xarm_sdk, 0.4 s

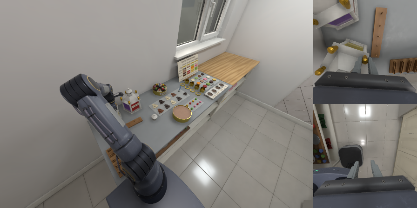R 301 -309 314, 0 0 -100, 0 -100 0, 35. L 141 665 158, -1 0 -100, -20 -98 0, 18. Base. Head 47 46. Camera 25 60 796, 47 51 -72, 74 -68 0
right.set_servo_cartesian([300.6, -308.6, 313.8, 179.9, 0.1, 0.0])
right.set_gripper_position(273)
left.set_servo_cartesian([141.1, 665.2, 158.5, 179.8, 0.6, -11.5])
left.set_gripper_position(139)
base.move(0.0, 0.0, 0.0)
head.move(47.3, 46.0)

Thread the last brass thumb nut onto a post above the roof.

right.set_servo_cartesian([300.8, -308.6, 313.9, 179.9, 0.1, 0.1])
left.set_servo_cartesian([141.7, 666.4, 157.7, 179.7, 0.5, -66.1])
left.set_gripper_position(112)
base.move(-0.2, 0.1, 0.0)
head.move(47.2, 46.0)
